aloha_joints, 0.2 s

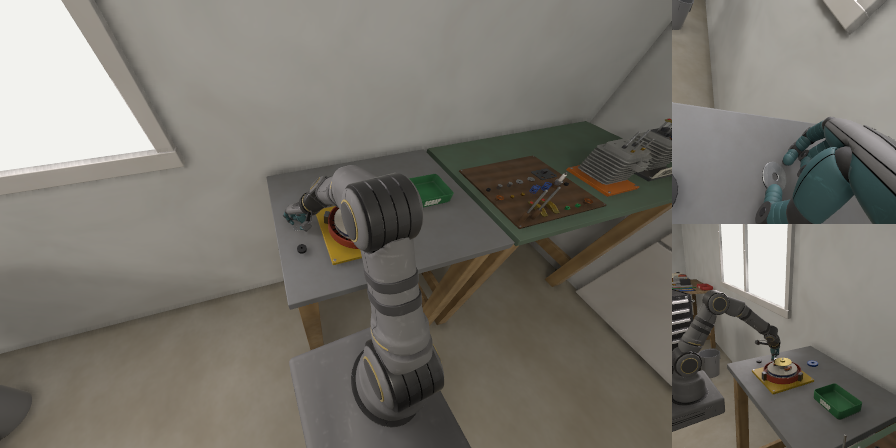R joints -1 25 -2 106 53 29 -81, 533 73 4, 0 0 -100, 79 61 0, 15, tips 14 19 91, 14 57 92, 5 37 54. Torso joints 463. Base. Camera 13 132 593, 62 -23 -75, -34 -94 0
[-0.025, 0.429, -0.037, 1.853, 0.924, 0.506, -1.405, 0.19, 0.014, 0.019, 0.091, 0.014, 0.057, 0.092, 0.005, 0.037, 0.054, 0.463, 0.000, 0.000, 0.000]

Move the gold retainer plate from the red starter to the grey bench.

[-0.050, 0.388, -0.069, 1.836, 0.862, 0.550, -1.329, 0.28, 0.013, 0.016, 0.091, 0.013, 0.064, 0.092, 0.005, 0.037, 0.059, 0.463, 0.000, 0.000, 0.000]
